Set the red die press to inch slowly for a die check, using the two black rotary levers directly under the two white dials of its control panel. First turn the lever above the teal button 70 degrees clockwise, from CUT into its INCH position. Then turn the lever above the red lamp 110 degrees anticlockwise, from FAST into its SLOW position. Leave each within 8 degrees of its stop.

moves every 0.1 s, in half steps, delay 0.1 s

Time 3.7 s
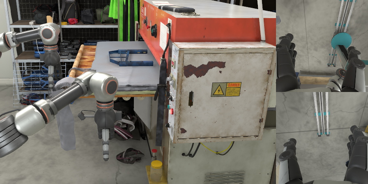C521 R472645484500600500489500599126t500425645i523574647m500574647r477574647e402613441 L397619587500600500511500401126t500576645i523426647m500426647r477426647e317585595

hold
B502500500
B509500500
B518500500
B527500500
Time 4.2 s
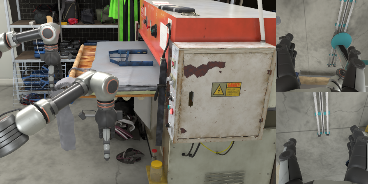C521 R476644484500600500489500599126t500425645i523574647m500574647r477574647e406613441 L401618588501600500511500401126t500576645i523426647m500426647r477426647e321585596

B535500500
B542500500
B549500500
B555500499
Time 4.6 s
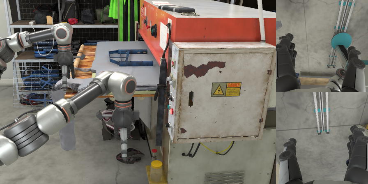C521 R493644486500600500489500599126t500425645i523574647m500574647r477574647e424613443 L418619590501600500511500401126t500576645i523426647m500426647r477426647e339585597

B560501499
B564501500
B567500500
B569500500
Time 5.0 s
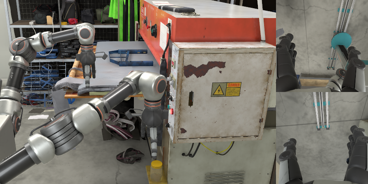C521 R521645489500600500489500599126t500425645i523574647m500574647r477574647e451613446 L446619593500600500510499401126t500576645i523426647m500426647r477426647e366585601

B569500499
B569500500
B567501500
B565501500
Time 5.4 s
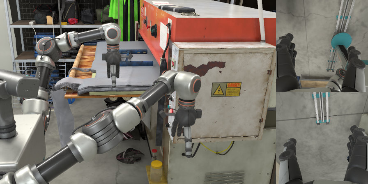C521 R554645493500600500489500599126t500425645i523574647m500574647r477574647e481613450 L480619597500600500510500401126t500576645i523426647m500426647r477426647e396585604

B561500499
B556500499
B550500500
B544500500
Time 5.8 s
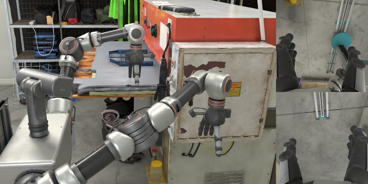C521 R578645495500600500490500599126t500425645i523574647m500574647r477574647e506613452 L504619599500600500510500401126t500576645i523426647m500426647r477426647e422585607

B537501500
B529501500
B520500500
B511500500
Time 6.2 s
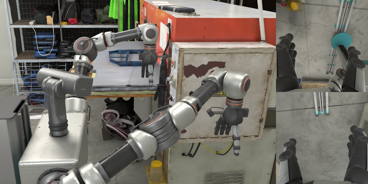C521 R589645496500600500490500599126t500425645i523574647m500574647r477574647e519613454 L515619600500600499510499401126t500576645i523426647m500426647r477426647e435585608

hold
hold
hold
hold
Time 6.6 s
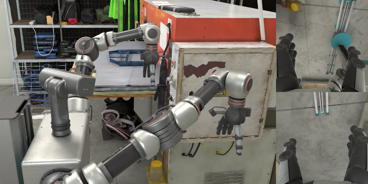C521 R589644496500600500489500599126t500425645i523574647m500574647r477574647e520613454 L515619600500600500510500401126t500576645i523426647m500426647r477426647e435585608

hold
L500504506503496497500t500495500i500505500m500505500r500505500
L498510514508490494500t500490500i500510500m500510500r500510500
L497518526513480489500t500488500i500512500m500512500r500512500
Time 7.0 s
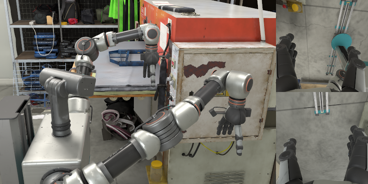C521 R590645496500600500490500599126t500425645i523574647m500574647r477574647e520613454 L515620602502600502514502401122t500571645i523431647m500431647r477431647e434585609

L499526537519474482500t500490500i500511500m500511500r500511500
L498536547524470477500t500492500i500511500m500511500r500511500
L496542555527470474500t500494500i500511500m500511500r500511500
L496546561528470472500t500494500i500511500m500511500r500511500
